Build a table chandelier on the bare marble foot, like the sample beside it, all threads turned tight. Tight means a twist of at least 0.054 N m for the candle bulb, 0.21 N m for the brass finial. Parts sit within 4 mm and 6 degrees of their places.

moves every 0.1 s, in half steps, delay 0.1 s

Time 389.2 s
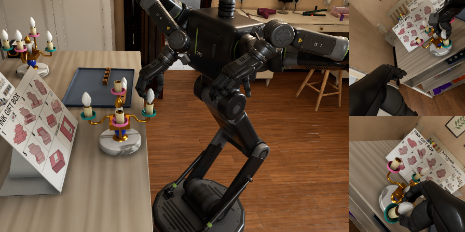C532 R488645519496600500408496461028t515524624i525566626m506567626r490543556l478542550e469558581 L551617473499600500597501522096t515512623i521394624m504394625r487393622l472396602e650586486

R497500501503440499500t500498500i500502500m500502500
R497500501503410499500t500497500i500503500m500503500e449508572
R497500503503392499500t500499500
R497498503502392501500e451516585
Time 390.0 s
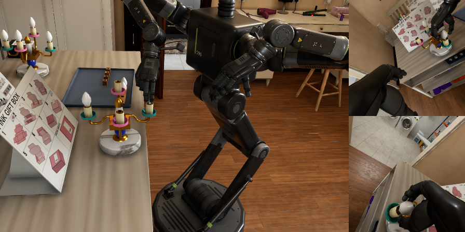C532 R488646520497600500500500400034t515522624i525571626m506572625r490541560l478540554e455560605 L551617473499600500597501522096t515512623i521394624m504394625r487393622l472396602e651586486

R496496499500436500500i499500500r500498504e470542522
R497498501500438500500m501500500l501500504e446592524
R495500503503432499500r500499503l500500502e437632517
R495500503502422501500e447652501
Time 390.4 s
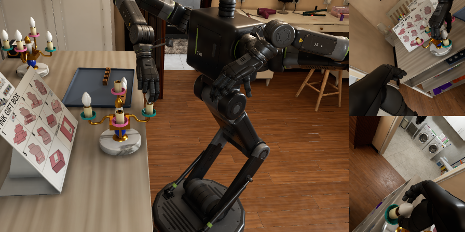C532 R488645519496600500542501409034t515522624i524571626m506572625r490539564l479539559e447575609 L552617473499600500597501523096t515512623i521394624m504394625r487393622l472396602e651586486

R496500501502414501500r500501501e467640479
R497500501504404501500r500501501
R500502500504394501500
R502500501504388501500r500500501
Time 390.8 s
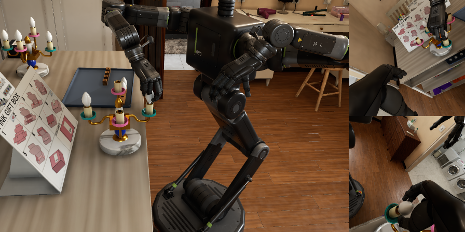C532 R488646519496600500588503453034t515522624i524571626m507572625r490540565l478539559e444597601 L551617473499600500597501522096t515512623i521394624m504394625r487393622l472396602e651585486

R499500502503396499500e526524414
R499498502503430499500
R497498503500470500500
hold
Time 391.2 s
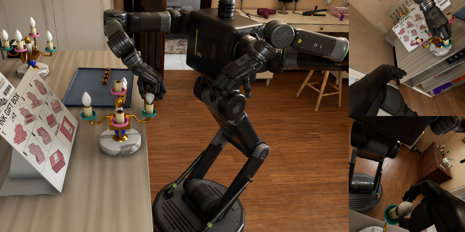C532 R488645519497600500600503501035t515522624i524571626m507572625r490540566l478539559e447600590 L551617473499600500597501523096t515512623i521394624m504394625r487393622l472396602e650587485

hold
hold
hold
hold
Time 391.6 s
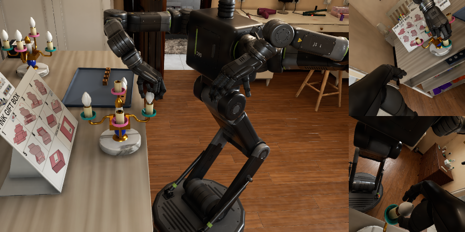C532 R488645519497600499600503501035t515522624i524571626m507572625r490540566l478539559e447600590 L551617473500600500597501522096t515512623i521394624m504394625r487393622l472396602e650587485

R498500499
R498502499
hold
R499500502
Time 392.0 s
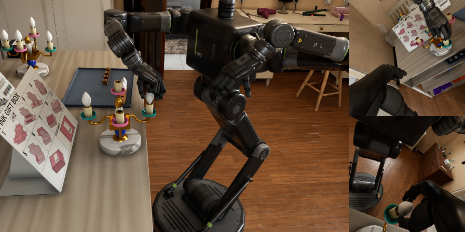C532 R488646519497600499600503501035t515522624i524571626m507572625r490540566l478539559e447600590 L551617473499600500597501523096t515512623i521394624m504394625r487393622l472396602e650587486

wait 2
Rt500505500i500494500m500495500
hold
Rt500499500i500493499m500495500
Rt500498500i500498500m500495500
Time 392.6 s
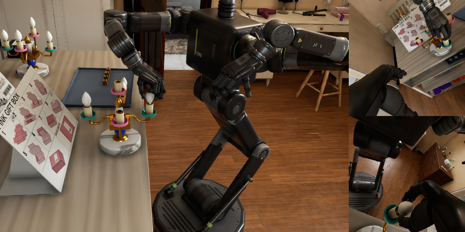C532 R488646519497600499600503501028t515524625i524567626m507568625r490540566l478539559e447600590 L551617473499600500597501522096t515512623i521394624m504394625r487393622l472396602e650587485

Rt500505499i500497499m500499499
Rt501511498i499495499m499498499r500501498l501500499
Rt501515497i499493498m499496498r500500497l501500497
Rm500495498
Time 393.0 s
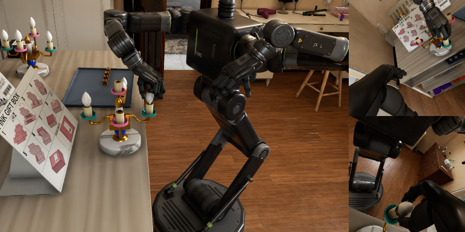C532 R488646519497600499600503501026t515525624i524566626m506566625r490540564l479539558e447600590 L551617473499600500597501522096t515512623i521394624m504394625r487393622l472396602e650587485

R499498502500524500500i499492498m500494498r500500497
R499498502497566501500r500500497l500500498e481488551
R497498503497598501500l500500498 Le501494503
R497498503496612499500r500500497l500501498
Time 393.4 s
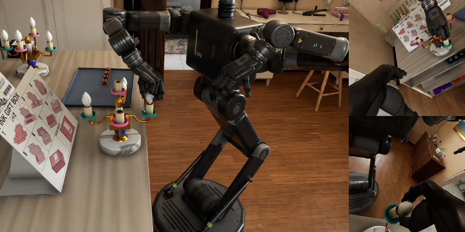C532 R488646519496600500593504464025t514525624i524565625m506565625r490540561l479540555e444598599 L551617473499600500597501522096t515512623i521394624m504394625r487393622l472396602e650587485

R497498501494606498500e492434569
R499500502494592498500t502513497m500495499r500501497l500501498
R499498502496582499500
R500498500496578499500e520420511
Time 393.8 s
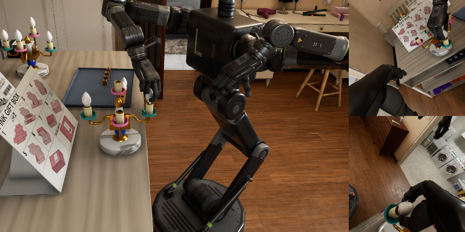C532 R488646519496600500552502414025t514525624i524565625m506565625r490541558l479541553e444585609 L551617473499600500597501522096t515512623i521394624m504394625r487393622l472396602e651586486

R499498502498576499500r499501498l500501498e519434500
R501500504498574499500e507480492
R501500503498576499500e496520482
R499498502496584499500m500495498r500502499
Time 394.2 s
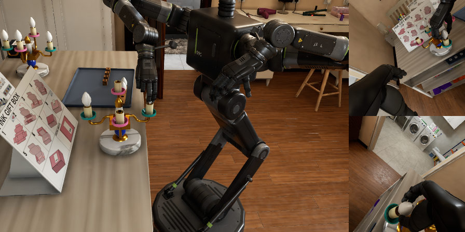C532 R488646519497600500503500400025t514525624i524565625m506565625r490542556l478542551e446579608 L551617473499600500597501522096t515512623i521394624m504394625r487393622l472396602e651586486

R500498500496592499500
R500498500498604499500
R500500500497612501500e542480398
R500498500497618501500
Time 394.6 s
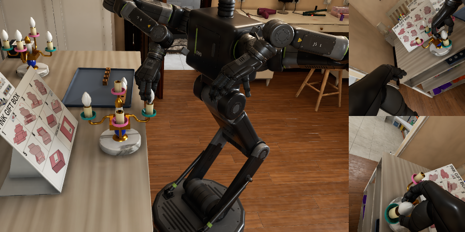C532 R487646519497600499440498420025t514525624i524565625m506565625r490543556l478542551e450578594 L551617473500600500597500522096t515512623i521394624m504394625r487393622l472396602e651586486

R501498503497616501500e556490394
R501498503498582499500
R501498504500538500500
hold
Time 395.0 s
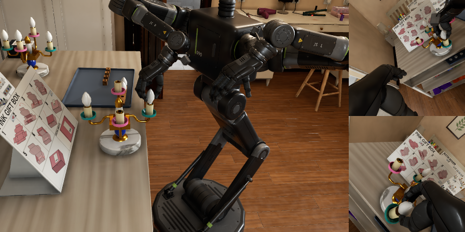C532 R488646519496600498407496464025t514525624i524565626m506566625r490543556l478542551e457577581 L551617473499600500597501523096t515512623i521394624m504394625r487393622l472396602e651586486

hold
hold
hold
Rt502508499i499495499m500497499
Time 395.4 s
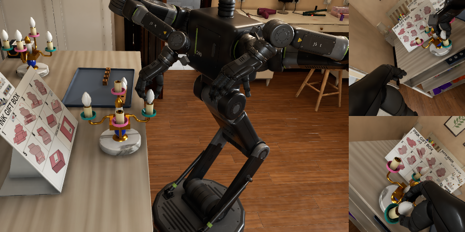C532 R488646519496600499406496465025t514525624i524565626m506566625r490543556l478542551e457577580 L551617473500600500597501522096t515512623i521394624m504394625r487393622l472396602e651586486

R499498502502494501500t500501500i500499500m500499500
R499498502502484501500t500499500i500501500m500501500
R499498502503470499500t500498500i500501500m500501500
R499500502503440499500t500498500i500502500m500502500e471502549
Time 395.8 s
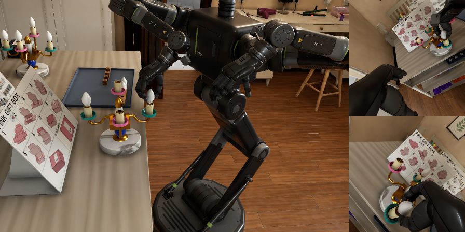C532 R488646519496600500411496455029t514524625i524567626m506568626r490543556l478542551e456577582 L551617473499600500597501523096t515512623i521394624m504394625r487393622l472396602e651586486

R499500502503410499500t500497500i500502500m500502500
R497500503503394499500t500498500i500503500m500503500e456508595
R497498503503390499500m500502499
R497498501502396501500i500501500
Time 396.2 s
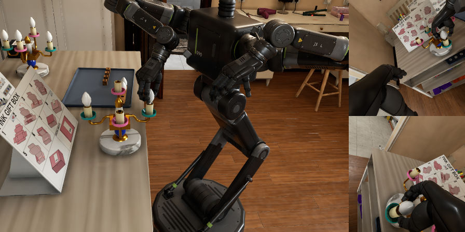C532 R488646519497600500457499410034t514522624i524570626m506571625r490543556l478542551e448578599 L551617473499600500597501522096t515512623i521394624m504394625r487393622l472396602e651586486

R497500501502402501500i500501500r500498504l500498504e483504564
R498500499503410499500t501501500i500501499l500499503
R496496499503418499500r500498507l501497503
R496498499501422498500m500500501l501499504
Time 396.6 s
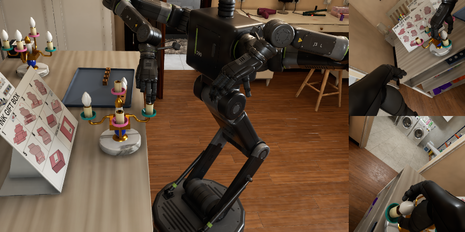C532 R488646519496600500519501402034t515522624i524571625m506571625r490541560l478540554e445580609 L552617473499600500597501522096t515512623i521394624m504394625r487393622l472396602e651586486

R496498501500422500500r500499504e482570503
R497500501502418501500r500500502l500500503e482604485
R497500503504412501500r500500502e489610469
R497500501504404499500r500500502l500500502
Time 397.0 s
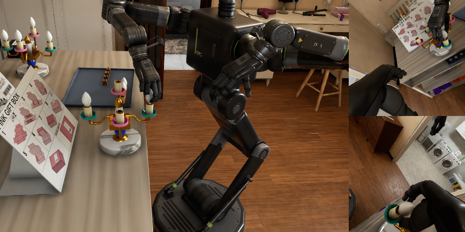C532 R488646519496600500567503426034t515522624i524572625m506571626r490540564l478539558e442597607 L551617473499600500597501522096t515512623i521394624m504394625r487393622l472396602e651586486

R497498501504394499500
R500500500502390501500
R500500500502398501500e529514419
R499500502502434501500
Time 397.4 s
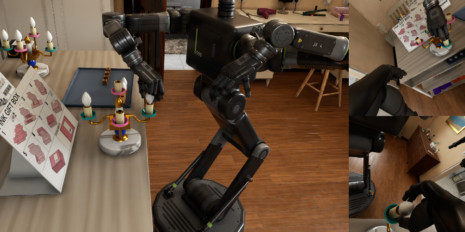C532 R488646519497600499599503489034t515522624i524572625m506571626r490540566l478539559e446605592 L551617473499600500597501522096t515512623i521394624m504394625r487393622l472396602e651586486

R499498504500472500500
hold
R497498503500500500500
hold
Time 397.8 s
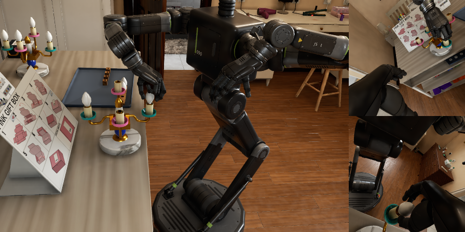C532 R488646519497600499600503501034t515522625i524572625m506571626r490540566l478539559e447605590 L551617473499600500597501523096t515512623i521394624m504394625r487393622l472396602e651585486

Rt500501500m500499500
Rt500505500i499496500m500494500
Rt500505500
Rt500501500i500496501m500494500
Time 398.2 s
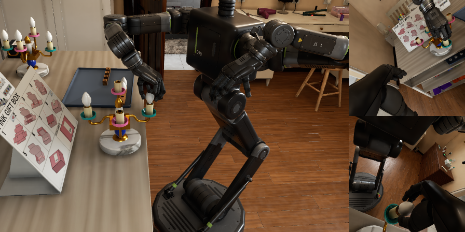C532 R488646519497600500600503501029t515525625i524569625m506567626r490540566l478539559e447605589 L551617473499600500597501522096t515512623i521394624m504394625r487393622l472396602e651585486

Ri500496500m500499499
Ri500495500
Rt500507499i500498499m500497499
Rt501512498i499498499m500494499r500500498l501500498
Ri499498499r500500497
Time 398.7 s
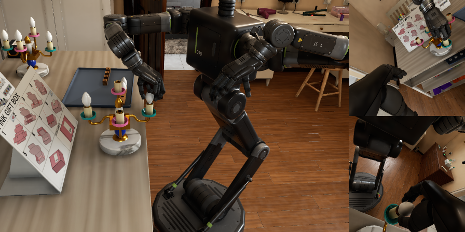C532 R488646519497600500600503501027t515524625i524566625m507566626r490540566l478539559e447605589 L551617473499600500597501522096t515512623i521394624m504394625r487393622l472396602e651585486

R499500502500528500500i499496499l501501497
R499500502497570501500m499494498r500500497e477488556
R499500504496602501500r500500497l501500498 Le500506500
R496498505496612499500t500511497r500500497l500500498
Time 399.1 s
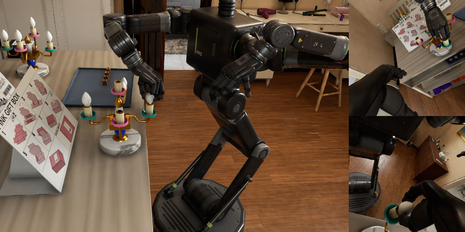C532 R488646519496600500596504472026t515525625i523566625m506566626r490540562l479540556e444602599 L551617473499600500597501522096t515512623i521394624m504394625r487393622l472396602e650587485

R497496503494606498500t501513497i500494499m500493498r500500497l500500498e487446570
R499500502494594498500t501514496m500492497l500500498
R500500500496588499500r500501497l500501498
R500498500496582499500i499494498l500501498e508436513
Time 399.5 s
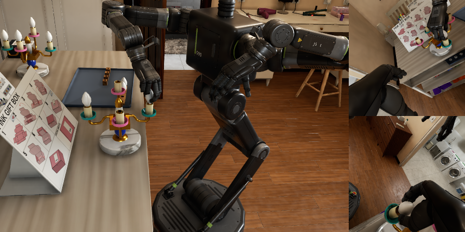C532 R488646519496600500555502417025t515526624i524566626m506566626r490540559l479540553e442592609 L551617473500600500597501522096t515512623i521394624m504394625r487393622l472396602e651586486

R499498502496580499500e513436500
R499500502498578499500
R499500502498584499500r499501499l500501499
R499498502498590499500
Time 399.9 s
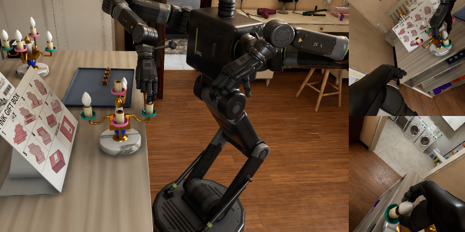C532 R488647519497600500504500400025t515526624i524566625m506566626r490541557l479541552e445582607 L551617473499600500597501522096t515512623i521394624m504394625r487393622l472396602e651586486

R499498502496600499500e523480432
R500498500496608499500r500502499
R500498500497614501500e545480395
R500498500497618501500
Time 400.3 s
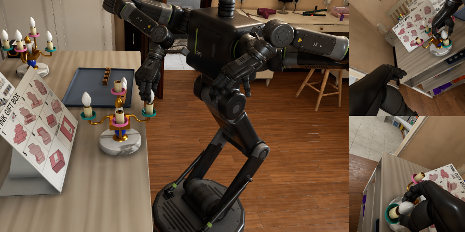C532 R488646519497600499440498420025t515526624i524566625m506566626r490543556l478542551e450579592 L551617473500600500597501522096t515512623i521394624m504394625r487393622l472396602e651586486

R499498502497602501500e552492408
R501498503500560500500
R499498504
hold
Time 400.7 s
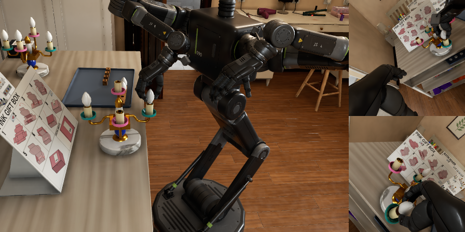C532 R488646519496600499407496464025t515526624i524566625m506566626r490543556l478542551e457578580 L552617473499600500597501523096t515512623i521394624m504394625r487393622l472396602e650586486

Rt501512498i499495499m500493498
R501498503500502500500t500510498i499496499m500494498
hold
R500500500500500500500t500506499i500497500m500496499
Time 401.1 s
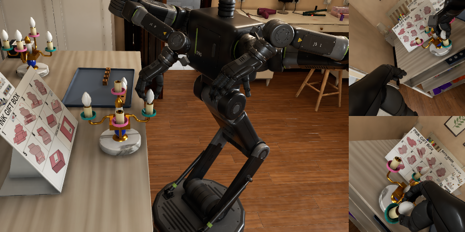C532 R488646519496600499406496465026t515526625i524566625m506566626r490543556l478542551e457578580 L551617473500600500597501522096t515512623i521394624m504394625r487393622l472396602e651586486

R499498502500496500500t500501500i500499500m500499500
R499498502501490498500t500499500i500501500m500501500
R499498502501482498500t500499500m500501500
R497500501503462499500t500498500i500502500m500502500
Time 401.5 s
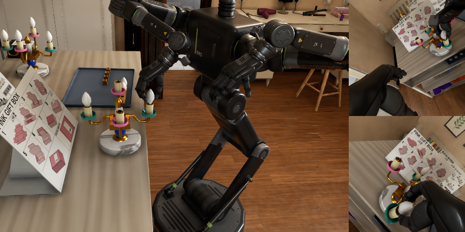C532 R488646519497600499408497461029t515525625i524568626m506568626r490543556l478542551e456578581 L551617473499600500597501523096t515512623i521394624m504394625r487393622l472396602e651586486

R497500501502430501500t500497500i500502500m500502500
R497500503502404501500i500503500m500503500e457506585
R497498503503392499500i500501499m500502499
R497498503504392499500i500501500m500502499r500498504l501498502
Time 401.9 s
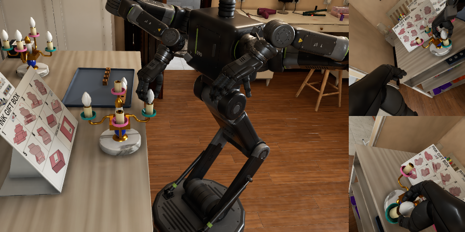C532 R488647519497600500438498422034t515522625i524571626m506571626r490543556l478542551e449580596 L552617473499600500597501523096t515512623i521394624m504394625r487393622l472396602e651586486

R497498501502396501500m500501499r500499503l501497503e474514578
R497500501502404501500r500498507l500498505e487498559
R498498499501414498500t500501500r500500504
R498498499503420499500m500499500r500500504l500500503
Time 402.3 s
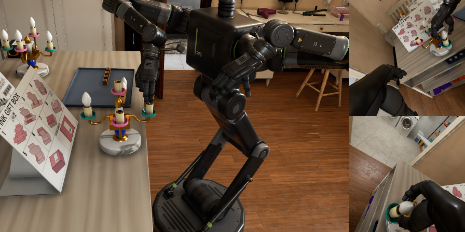C532 R488647519496600500502500400035t515522625i524571626m506572625r490541561l478539555e445581608 L551617473499600500597501522096t515512623i521394624m504394625r487393622l472396602e651586486

R496498499503422499500r500500502
R496498501502420501500r500500502l501500502e484574497
R496500501500416500500e482608484
R497502503503410499500r500499501l500500502e494602468
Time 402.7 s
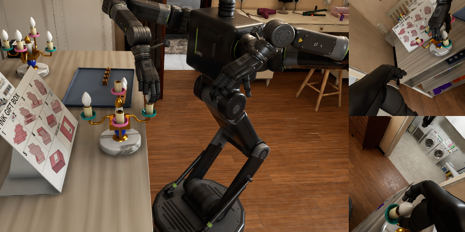C532 R488646519496600500553502415034t515522625i524571626m506571625r490541564l479539558e442594608 L552617473499600500597501523096t515512623i521394624m504394625r487393622l472396602e651586486

R497500501504400499500r500499501 Le500502500
R500498500504392501500r500499501l500500501
R500502500502388501500
R500496500502408501500e528506423
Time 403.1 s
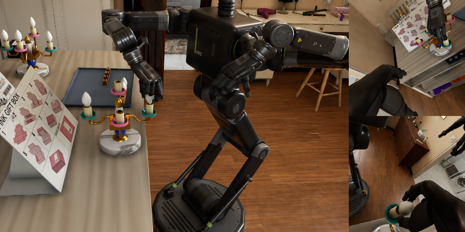C532 R488647519497600500595503469034t515522625i524571626m506571625r490540565l478539559e445605595 L551617473500600500597500522096t515512623i521394624m504394625r487393622l472396602e651586486

R499498502502448501500
hold
hold
hold
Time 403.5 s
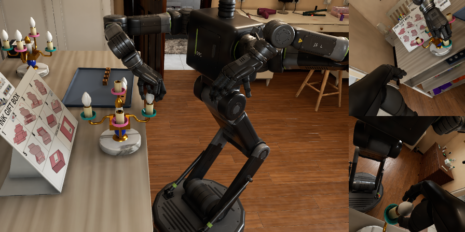C532 R488646519497600500600503501034t515522625i524571626m506571625r490540566l478539559e447605589 L551617473499600500597501523096t515512623i521394624m504394625r487393622l472396602e650586486

hold
hold
Rt500506500i500494500m500495500
hold
